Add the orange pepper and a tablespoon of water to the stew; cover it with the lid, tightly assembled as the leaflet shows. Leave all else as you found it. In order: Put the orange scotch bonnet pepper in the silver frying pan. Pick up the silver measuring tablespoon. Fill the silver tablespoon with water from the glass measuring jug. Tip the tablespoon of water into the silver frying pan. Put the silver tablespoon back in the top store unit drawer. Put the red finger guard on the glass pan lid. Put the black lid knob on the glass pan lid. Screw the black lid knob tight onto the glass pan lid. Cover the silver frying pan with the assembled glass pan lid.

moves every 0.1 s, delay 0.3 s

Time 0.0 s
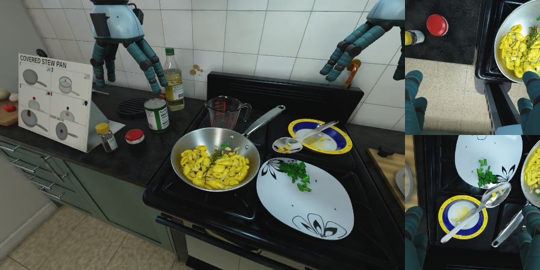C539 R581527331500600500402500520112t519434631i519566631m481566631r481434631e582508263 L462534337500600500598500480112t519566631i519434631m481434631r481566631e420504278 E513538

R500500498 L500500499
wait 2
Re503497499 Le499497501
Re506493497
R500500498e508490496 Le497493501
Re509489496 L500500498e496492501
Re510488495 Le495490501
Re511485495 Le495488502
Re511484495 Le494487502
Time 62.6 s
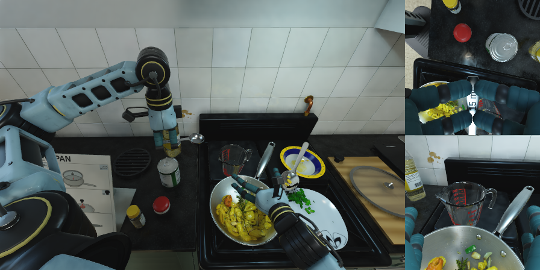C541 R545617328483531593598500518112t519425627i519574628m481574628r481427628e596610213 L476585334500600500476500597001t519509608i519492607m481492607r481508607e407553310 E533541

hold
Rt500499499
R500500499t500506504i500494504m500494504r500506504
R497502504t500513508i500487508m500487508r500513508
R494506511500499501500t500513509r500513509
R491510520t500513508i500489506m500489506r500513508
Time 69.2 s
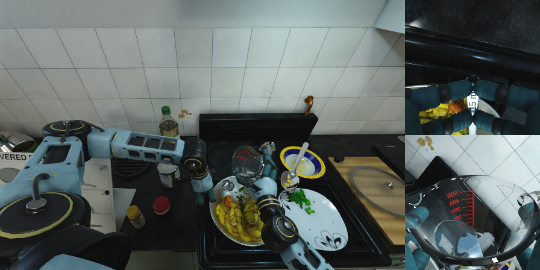C541 R544615340493504600567426508107t518440630i519563630m481554632r481448632e589612220 L504638326515599505477499597000t519508607i519493607m481493607r481508607e421570318 E533541

R498505497504500493500
R499504497503500494500
hold
R500500498501500498500
hold
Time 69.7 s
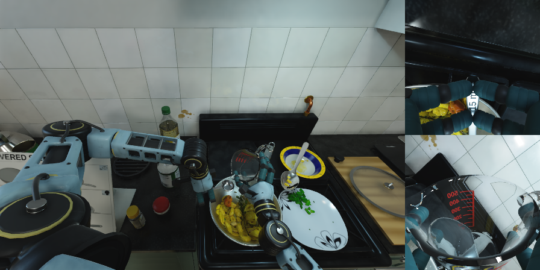C541 R544618340493499600559419504107t518440630i519563630m481554632r481448632e586613219 L504638326515599505477499597000t519508607i519493607m481493607r481508607e421570318 E533541

hold
hold
R500498498t501532503i499454502m499458498r499538498
hold
hold
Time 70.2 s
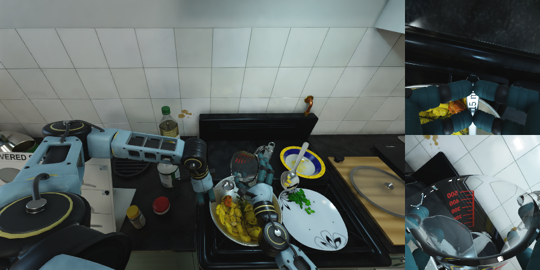C541 R544619340493498600557418502107t518440630i519563630m481554632r481448632e586614219 L504638326515599505477499597000t519508607i519493607m481493607r481508607e421570318 E533541

hold
hold
hold
hold
hold
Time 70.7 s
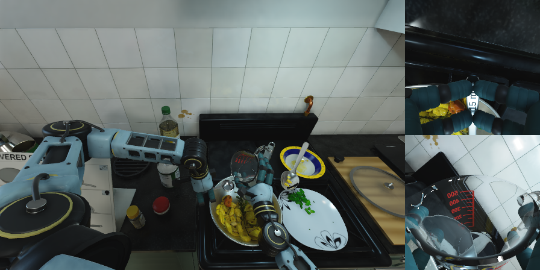C541 R544619340493498600557418502107t519440630i519563630m481554632r481448632e586614219 L504638326515599505477499597000t519508607i519493607m481493607r481508607e421570318 E533541

hold
R500497498501500498500
R499497498502500498500
hold
R500498498501500499500
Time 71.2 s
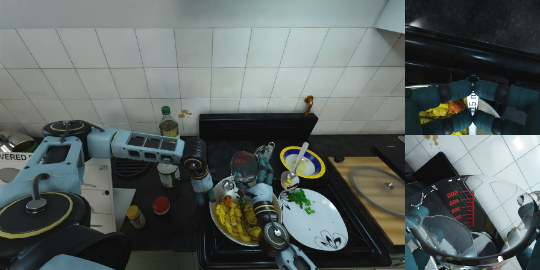C541 R544619340493498600557418502107t519440630i519563630m481554632r481448632e586614219 L504638326515599505477499597000t519508607i519493607m481493607r481508607e421570318 E533541

hold
hold
hold
hold
hold
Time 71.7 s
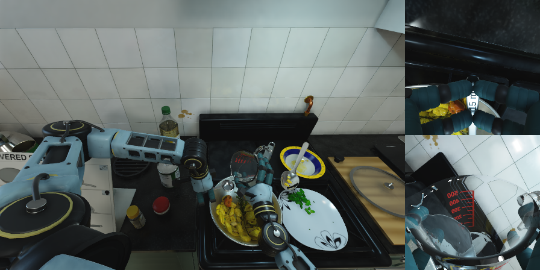C541 R543619340493497600555417501107t519440630i519563630m481554632r481448632e585614219 L504638326515599505477499597000t519508607i519493607m481493607r481508607e421570318 E533541

hold
R499497498501500499500
R499497498501500498500
hold
R500497498
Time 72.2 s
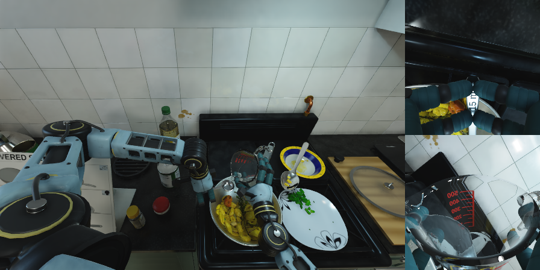C541 R543619340493497600555417502107t519440630i519563630m481554632r481448632e585614219 L504638326515599505477499597000t519508607i519493607m481493607r481508607e421570318 E533541

hold
hold
hold
hold
Rt500533502i500450500m500458497r500541497
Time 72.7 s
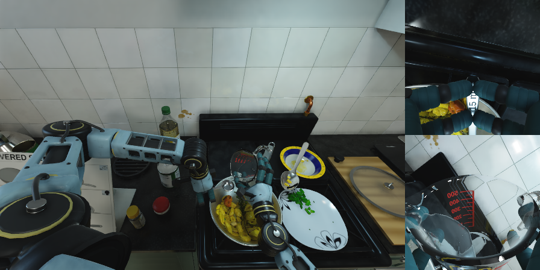C541 R543619340493497600554416501107t519440630i519563630m481554632r481448632e585614219 L504638326515599505477499597000t519508607i519493607m481493607r481508607e421570318 E533541

hold
R500498498501500499500
R500497498502500498500
hold
hold
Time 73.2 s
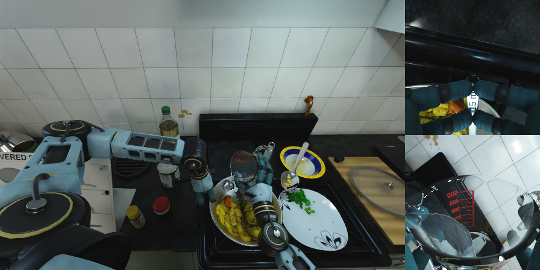C541 R543618340493497600554416501107t519440630i519563630m481554632r481448632e586614219 L504638326515599505477499597000t519508607i519493607m481493607r481508607e421570318 E533541

hold
hold
hold
hold
hold
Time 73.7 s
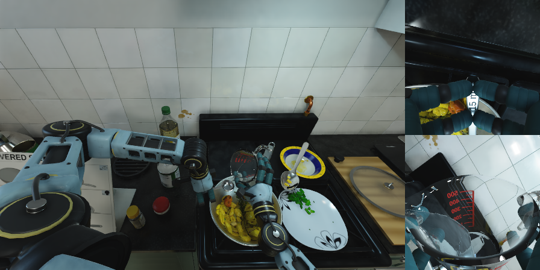C541 R543618340493496600553415500107t519440630i519563630m481554632r481448632e585614219 L504638326515599505477499597000t519508607i519493607m481493607r481508607e421570318 E533541

R499497498501500498500
R499497497
R499497497501500498500
hold
hold
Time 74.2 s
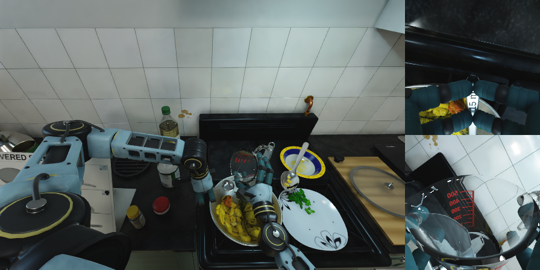C541 R543618340493496600553415500107t519440630i519563630m481554632r481448632e585614219 L504638326515599505477499597000t519508607i519493607m481493607r481508607e421570318 E533541

hold
hold
hold
hold
hold
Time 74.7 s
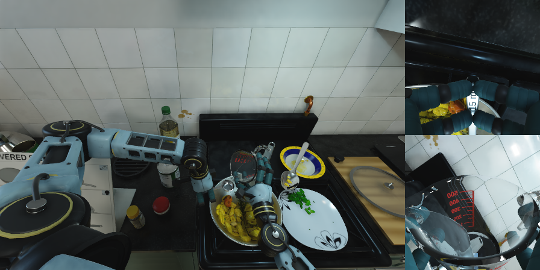C541 R543618340493495600551414500107t519440630i519563630m481554632r481448632e585614218 L504638326515599505477499597000t519508607i519493607m481493607r481508607e421570318 E533541

hold
hold
hold
hold
R500498498501500499500
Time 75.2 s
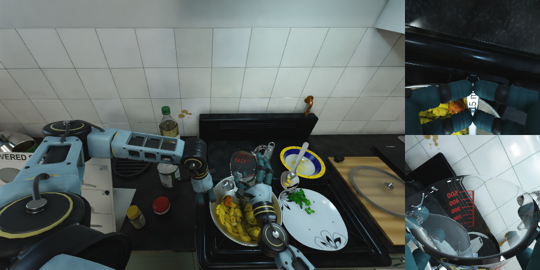C541 R543618340493495600551414500107t519440630i519563630m481554632r481448632e585614218 L504638326515599505477499597000t519508607i519493607m481493607r481508607e421570318 E533541

R500497498
Re503498503
hold
hold
R500498498500500499500
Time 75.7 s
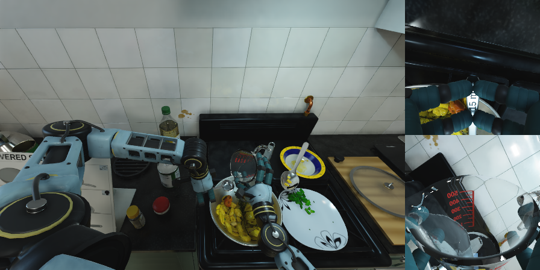C541 R543618339493495600551414499107t519440630i519563630m481554632r481448632e585614219 L504638326515599505477499597000t519508607i519493607m481493607r481508607e421570318 E533541

hold
hold
hold
hold
hold
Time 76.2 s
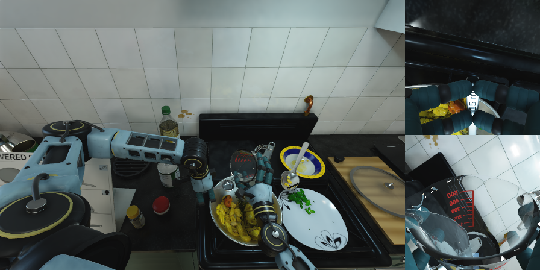C541 R543617339493495600550414499107t519440630i519563630m481554632r481448632e586613219 L504638326515599505477499597000t519508607i519493607m481493607r481508607e421569318 E533541

hold
hold
hold
hold
R501498499500500502500
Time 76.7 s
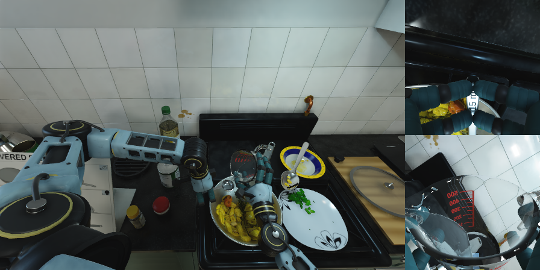C541 R543617339493495600550414499107t519440630i519563630m481554632r481448632e586613219 L504638326515599505477499597000t519508607i519493607m481493607r481508607e421569318 E533541

R502498499498500505500
R502497499497500507500
R502496499497500508500
R502496499
hold
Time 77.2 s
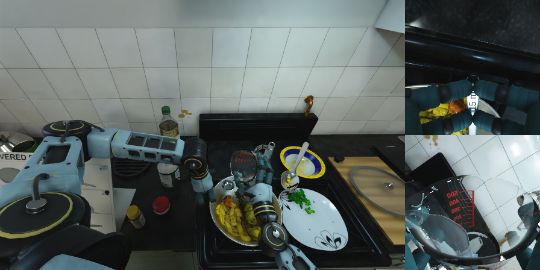C541 R543618340493496600552415500107t519440630i519563630m481554632r481448632e586613219 L504638326515599505477499597000t519508607i519493607m481493607r481508607e421570318 E533541

hold
hold
hold
hold
hold
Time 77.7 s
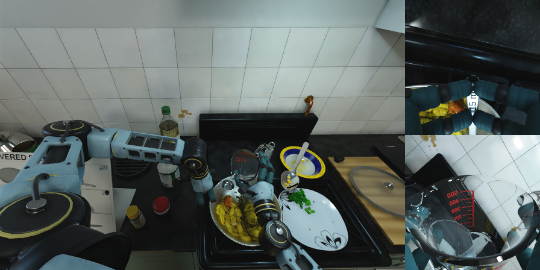C541 R544617340493499600558419503107t519440630i519563630m481554632r481448632e587613219 L504638326515599505477499597000t519508607i519493607m481493607r481508607e421570318 E533541

hold
hold
hold
hold
hold
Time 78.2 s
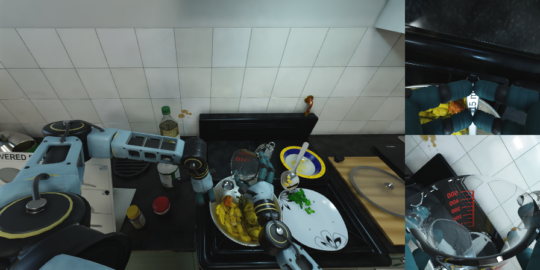C541 R544617340493499600558419503107t519440630i519563630m481554632r481448632e587613219 L504638326515599505477499597000t519508607i519493607m481493607r481508607e421570318 E533541

hold
hold
hold
hold
R502496499499500502500
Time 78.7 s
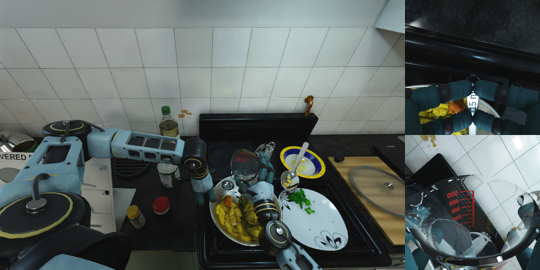C541 R544617340493499600558419503107t519440630i519563630m481554632r481448632e587613219 L504638326515599505477499597000t519508607i519493607m481493607r481508607e421570318 E533541

R503495499498500505500
R506492501496500509500 L498501497
R509491503495500512500 L497502495499500500500
R513488507494500515500 L494505493498500500500
R516487510493500516500 L493506492497500500500
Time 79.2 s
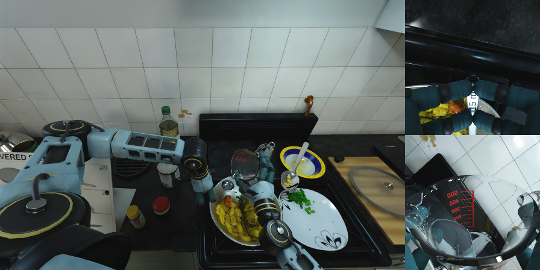C541 R544617340493500600560420504107t519440630i519563630m481554632r481448632e587613219 L504638326515599505477499597000t519508607i519493607m481493607r481508607e421570318 E533541

R520484514492500518500 L492506492492500500500
R522483516491500519500e521477518 L493504492486500499500
R525482518491500520500e522473519 L495502493481500498500
R526482518491500520500 L497500494479500498500
R523484516492500518500 L498498495479500498500
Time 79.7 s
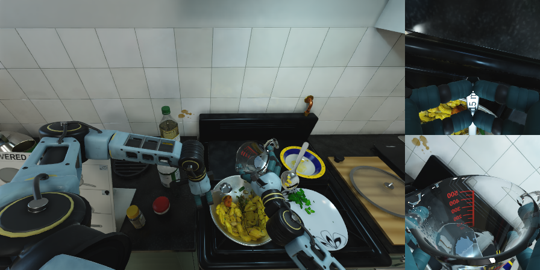C541 R550612345492510599577437512107t519440630i519563630m481554632r481448632e593607224 L501640324515599499477504597000t519508607i519493607m481493607r481508607e419569317 E533541

R518486512494500515500 L499497496479500498500
R512490507496500509500 L499496497479500498500
R506493502 L500496497479500498500
R502496499500500501500 L500496497478500498500
L500496497478500498500
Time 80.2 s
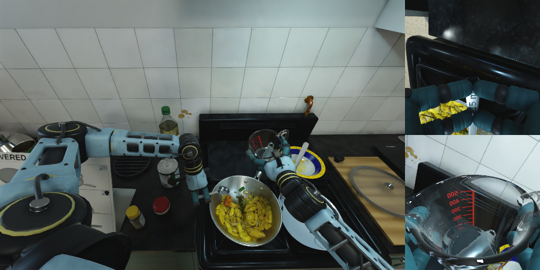C541 R558608352489519598590460518107t519440630i519563630m481554632r481448632e599599229 L500641322517595473477530592000t519508607i519493607m481493607r481508607e419570316 E533541

L500496498479500498500
L500496498479500498500
L500496498479500498500
L500496498479500498500
L500496498479499499500
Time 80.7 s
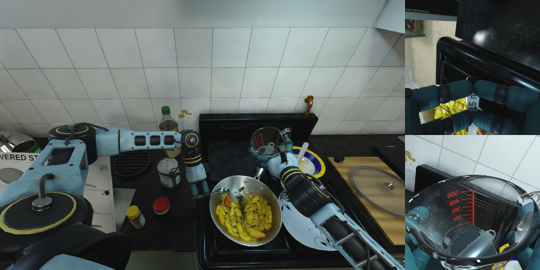C541 R560607353488520597591464519107t519440630i519563630m481554632r481448632e600597230 L500639321520581446478558579000t519508607i519493607m481493607r481508607e423573318 E533541

L501496499479500499500
L501496499479500498500
L500496499479500498500
L500496499479500498500
L500496499480500498500
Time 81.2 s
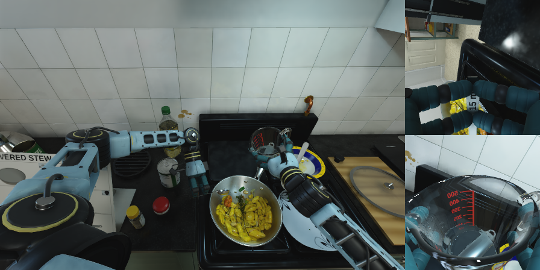C541 R560607353488520597591464519107t519440630i519563630m481554632r481448632e600598230 L500638320523561424480579557000t519508607i519493607m481493607r481508607e429578320 E533541

L500497498482500499500
L500498498486500499500
L500498498491500499500
hold
hold
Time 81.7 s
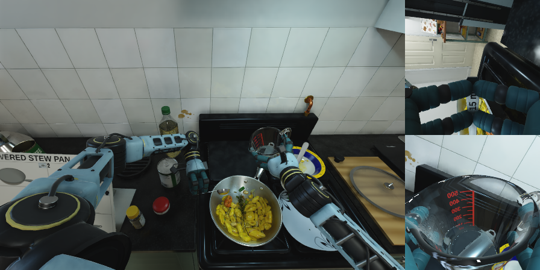C541 R560607353488520597591464519107t519440630i519563630m481554632r481448632e600598230 L500636321524535410483593532000t519508607i519493607m481493607r481508607e438584320 E533541

hold
hold
hold
hold
hold
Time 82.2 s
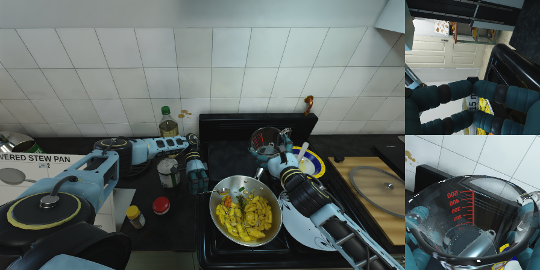C541 R560607353488520597591464519107t519440630i519563630m481554632r481448632e600598230 L500635320525527407484596524000t519508607i519493607m481493607r481508607e441586320 E533541

hold
L498494497507501502500
L495488496514501503500
L492481495524503504500
R500497497 L490476495531504505500
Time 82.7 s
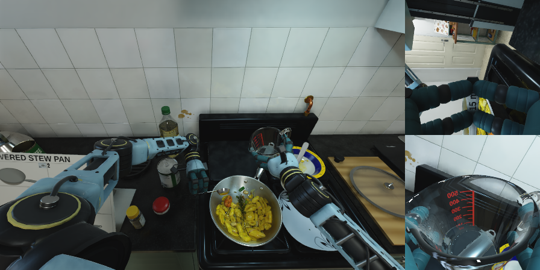C541 R560607353488520597591464519107t519440630i519563630m481554632r481448632e600598230 L500635320525527407484596524000t519508607i519493607m481493607r481508607e441586320 E533541

L490474496536506504500
R501497497500500500500 L491475498538507503500
R501498498 L492478499538510502500
R499499498 L493481501538511502500
R493503501499500502500 L494482501537512502500
